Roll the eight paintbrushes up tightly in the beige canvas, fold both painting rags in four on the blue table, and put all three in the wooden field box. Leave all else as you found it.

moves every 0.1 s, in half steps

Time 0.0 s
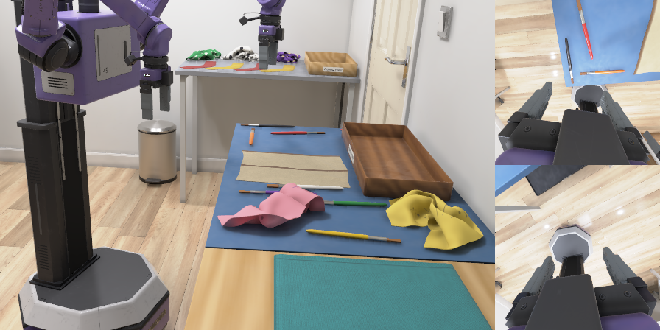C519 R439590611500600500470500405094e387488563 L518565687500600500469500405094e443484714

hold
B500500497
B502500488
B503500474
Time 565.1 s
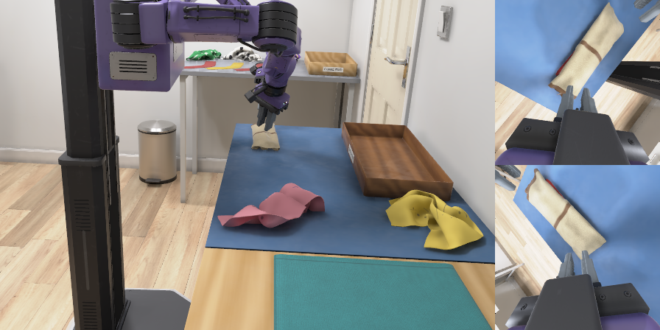C519 R515601632487590542576536446018e514520534 L517602684483590460419464453018e464498725

R497500481517536520503 L499500533484464522503
R497502481516536518500 L498500531486464520500
R497502481517536520500 L497502530486464520500
R496504483517536520500e491516453 L497504530486464520500
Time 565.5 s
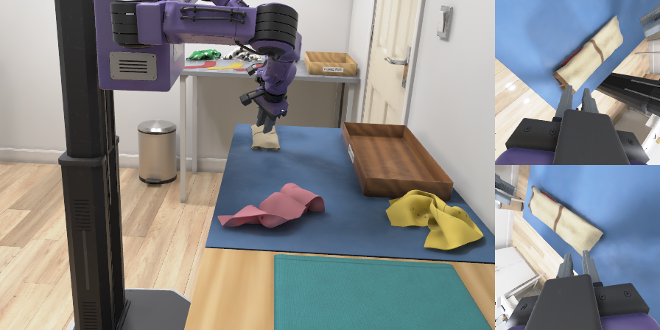C519 R515601629487584553559549436021e513520525 L516602689483584449436451441021e462502727

R497504484517536520505e490516455 L498504528486464520505
R498506486516536518500e490512458 L497506527487464522500
R498508486516536518503e490512464 L498508525486464520503
R499508487517536520500 L498508523486464520500
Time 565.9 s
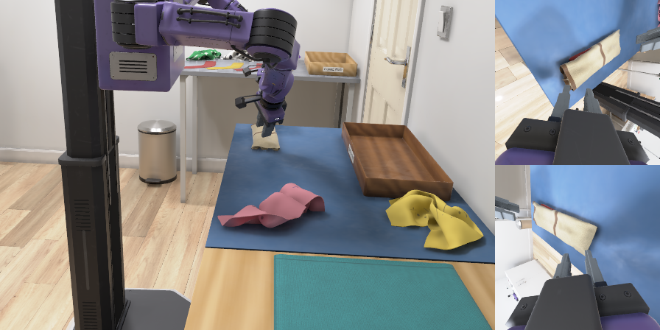C519 R514603627491577563538561430029e511523518 L516603694485577438456439434029e460505728

R498510489517536520503 L499510520486464520503
R499512490517536520500 L499512517486464520500
R498512491516536518500 L498512515486464520500
R498512494516534518500 L498512513487466519500
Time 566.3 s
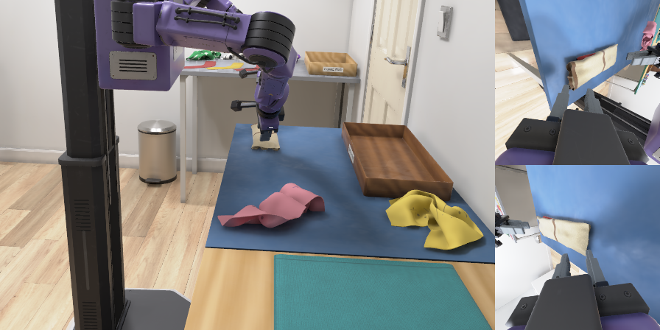C519 R514604625497570571515571431032e510524514 L516604696490570429478429433032e460509729

R497512497513530515504 L498512507489470518504
R497512497512526514500 L498512504489474515500
R500510497509520511500 L500510503491480511500
R500508497507514508500 L501508502495486507500
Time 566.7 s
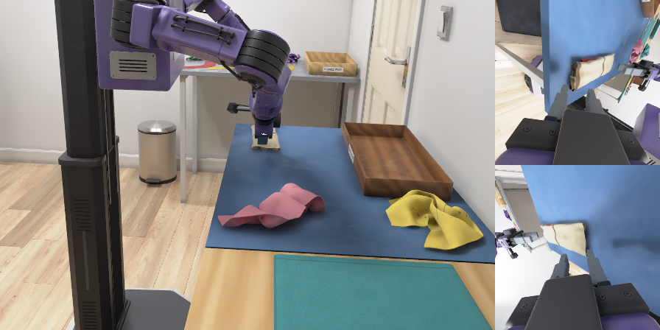C519 R514606625501566575501575434036e507532509 L515606697495565424493424435036e459512730

R502504499504510505500 L500504500497492505500
R500502500
hold
hold
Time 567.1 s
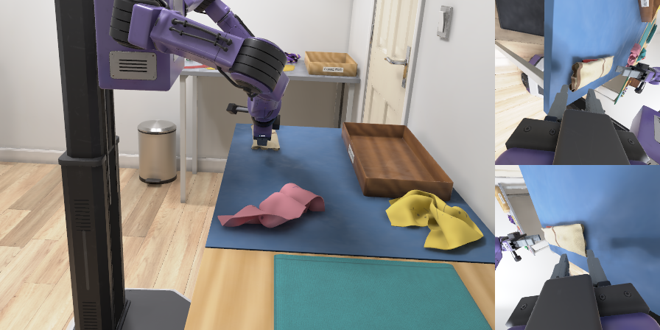C519 R514607625503564576497576436036e505536507 L515607697496564423497423436036e459512730

hold
R500498500499498498500
R500496500497494497504 L500502500
R498494501496488495500 L499504498
R500492500493484492505 L497508497
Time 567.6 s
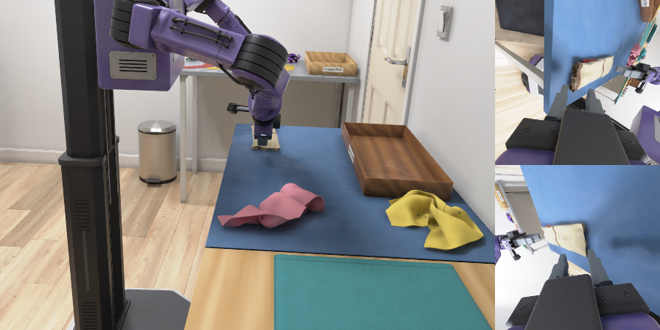C519 R514606625502565576500576435040e507534508 L515607697496564423497423436036e459512730

R501490502489478491500 L498510494
R501488502487474488506 L496512493
R503488503483470486500 L496512493
R503488503481466485505 L493514492500500500503
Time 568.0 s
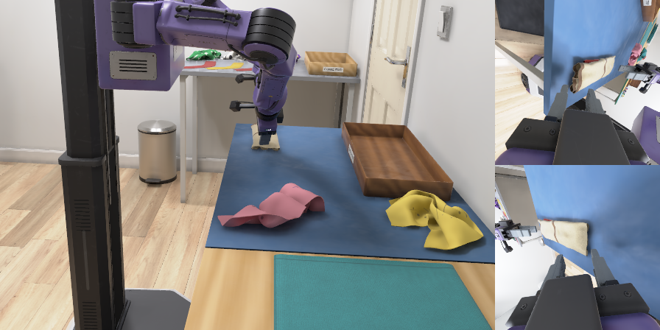C519 R514605625496570571514571431051e511521515 L515609696496564423497423436036e460513730

R501488504481464485500 L495512491
R498488504481462485506 L496512490
R500490506481462485500 L495512488
R501492507483460483506 L495510488
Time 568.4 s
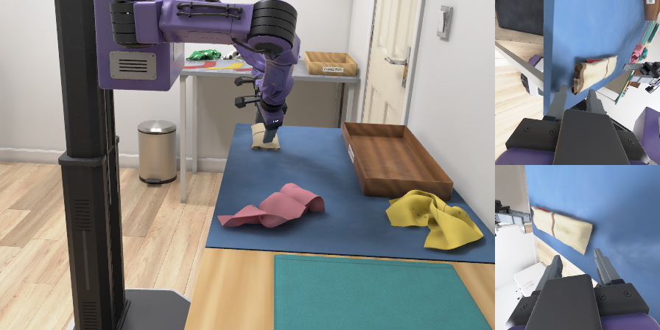C519 R515603626489578561536561429062e512519519 L514611695496564423497423436039e460514729

R502494509481462485500 L497508487
R502496509481462485506 L498504486
R504498507481462485500 L497502484
R504500507483462483506e506494540 L498500483
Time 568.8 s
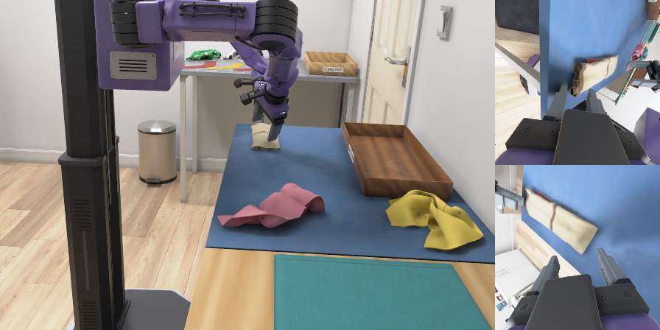C519 R515602627484586549557549433074e513518526 L514612692496564423497423436039e461514729

R504502507483462483500e506498543 L498500483
R504504510481464482506e504496544 L498500483
R504506510480464483500 L497500484
R504508510480462483506 L498500483
